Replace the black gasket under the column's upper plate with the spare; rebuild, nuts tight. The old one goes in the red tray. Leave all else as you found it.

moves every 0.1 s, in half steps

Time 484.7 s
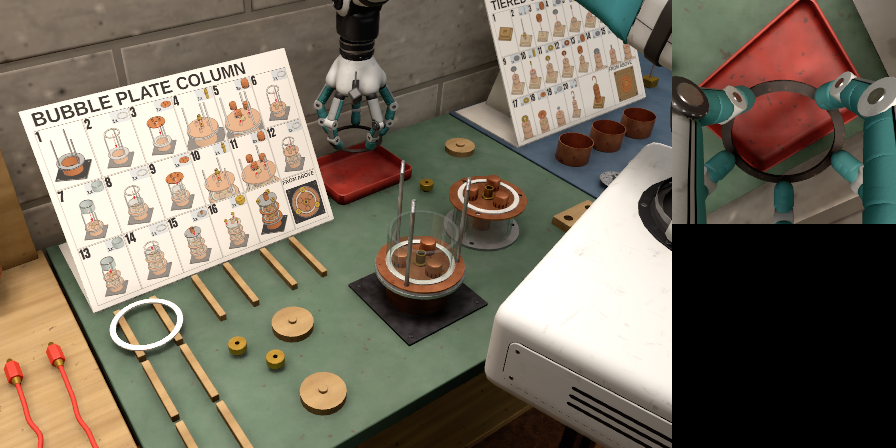C536 R508644520500600500445500583082t500452646i547484646m529539646r471540646l452484646e546531439

R499496497
R499496497
hold
hold
hold
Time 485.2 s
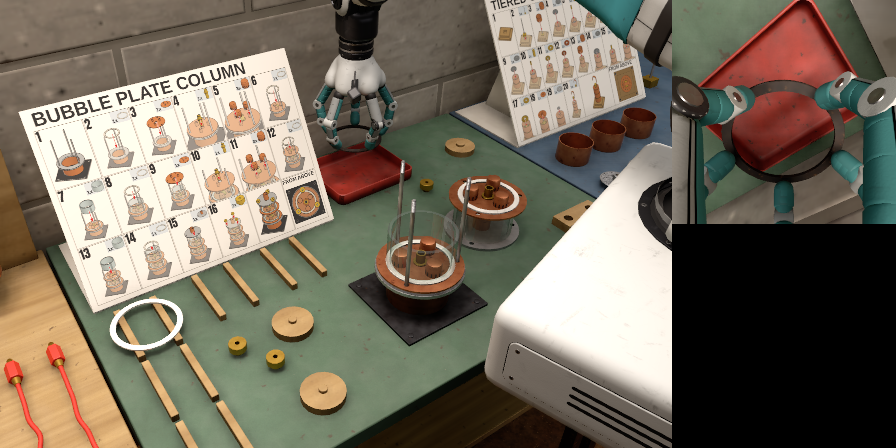C536 R508644520500600500445500583082t500452646i547484646m529539646r471540646l452484646e546531439

R502516496
R503534495
R503552495
R502562496
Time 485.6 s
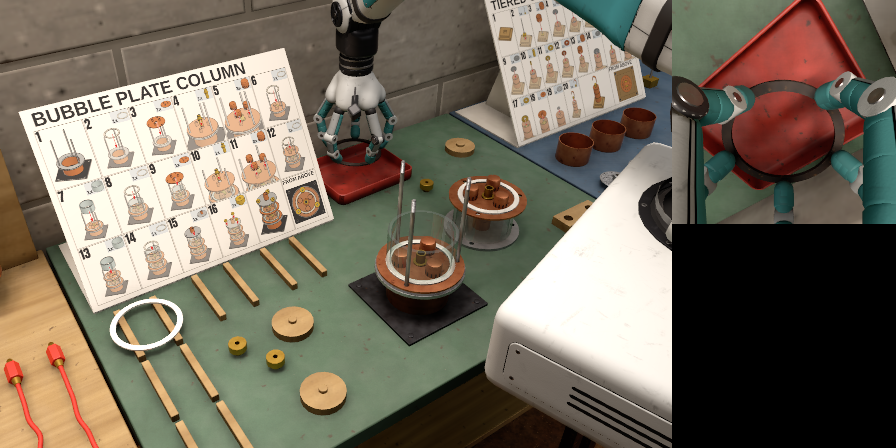C536 R508653519500600500445500583082t500452646i547484646m529539646r471540646l452484646e545536440

R501558498500502500500
R501544498
R503528499
R503516499
